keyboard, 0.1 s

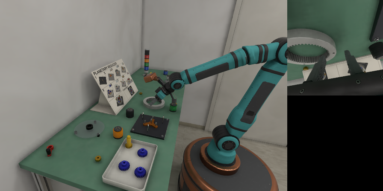R 78 483 929, -57 78 25, -41 0 -91, 46. Camera 537, 1 42 91, 100 -4 0

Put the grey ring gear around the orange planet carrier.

> f1 w1
